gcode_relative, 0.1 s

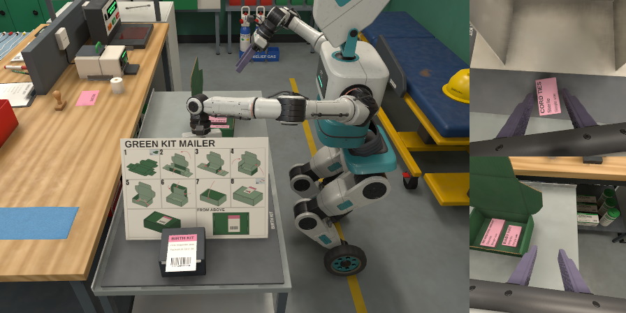R 473 -166 979, 57 9 -82, 2 -100 -9, 45. L 571 389 828, -9 33 -94, 97 26 0, 61. Base. Camera 442 1328 1691, 3 -78 -63, -100 -3 0

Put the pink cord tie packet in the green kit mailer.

T2 G91 G1 X-0.1 Y0.0 Z-0.4
